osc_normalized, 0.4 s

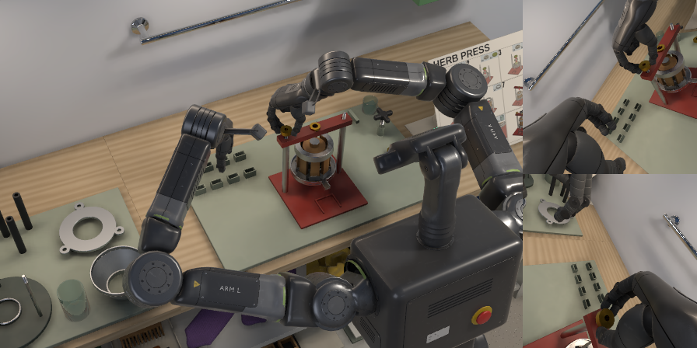R 520 81 241, 0 0 -100, 76 65 0, 21, tips 15 26 124, 24 63 125, 6 61 125, -10 43 56, -22 42 51. L 457 262 284, 0 0 -100, -87 49 0, 40, tips 15 -20 125, 23 -75 125, 6 -74 125, -10 -40 66, -21 -39 60. Base. Camera -571 635 1434, 61 -28 -74, -42 -91 -1

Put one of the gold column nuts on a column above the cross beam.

[0.001, -0.001, -0.046, 0.000, 0.000, 0.000, 0.87, 0.000, 0.000, 0.000, 0.000, 0.000, 0.000, 0.000, 0.000, 0.000, 0.000, 0.000, 0.000, 0.000, 0.000, 0.000, 0.000, 0.000, 0.000, 0.000, 0.000, 0.000, 0.16, 0.000, 0.000, 0.000, 0.000, 0.000, 0.000, 0.000, 0.000, 0.000, 0.000, 0.000, 0.000, 0.000, 0.000, 0.000, 0.000, 0.000, 0.000]
